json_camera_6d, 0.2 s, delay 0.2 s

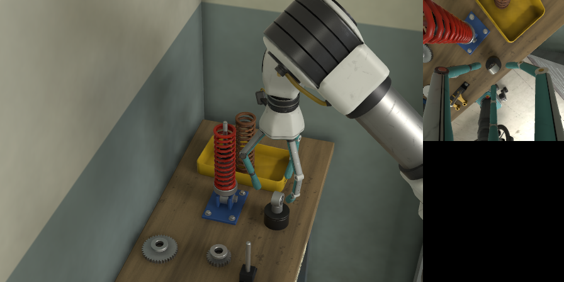R 136 91 1436, 2 78 62, 100 2 -6, 68, tips 0 -41 199, 35 20 199, -35 20 199. Base. Camera 1068, -1 -78 -62
{"arm": {"position": [0.136, 0.091, 1.436], "rotation": [0.058, -0.621, 0.782, 0.998, 0.024, -0.056], "gripper": 0.068, "thumb": [0.000, -0.041, 0.199], "index": [0.035, 0.020, 0.199], "middle": [-0.035, 0.020, 0.199]}, "base": [0.000, 0.000, 0.000]}

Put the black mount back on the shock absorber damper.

{"arm": {"position": [0.136, 0.123, 1.462], "rotation": [0.059, -0.621, 0.782, 0.998, 0.024, -0.056], "gripper": 0.069, "thumb": [0.000, -0.041, 0.199], "index": [0.035, 0.020, 0.199], "middle": [-0.035, 0.021, 0.199]}, "base": [0.000, 0.000, 0.000]}
